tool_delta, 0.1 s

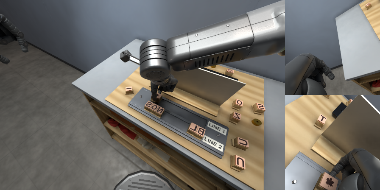R 55 362 295, -7 99 -12, 54 14 83, 14, tips 16 26 124, 16 66 125, 6 45 62, -10 43 56, -22 42 51. L -354 166 288, 0 100 0, -29 0 -96, 25, tips 15 -19 124, 15 -75 125, 6 -43 74, -10 -40 66, -21 -39 59. Base. Head 7 42. Camera 1272, -1 77 63, 100 2 0

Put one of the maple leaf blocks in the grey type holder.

R500498502494501500486t501511497i501492498m500500500r500500500l500500500 L500500500500500500501t500500500i500500500m500500500r500500500l500500500 B500500500
